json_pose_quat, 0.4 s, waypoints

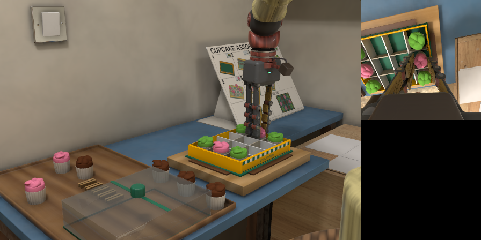R 294 -764 84, 0 0 -100, -54 -84 0, 32. Camera 125 243 393, 35 -89 -28, -93 -36 0
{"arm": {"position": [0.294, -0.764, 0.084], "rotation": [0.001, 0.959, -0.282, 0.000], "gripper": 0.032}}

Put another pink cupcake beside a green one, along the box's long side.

{"arm": {"position": [0.295, -0.764, 0.082], "rotation": [0.000, 0.959, -0.282, 0.000], "gripper": 0.044}}
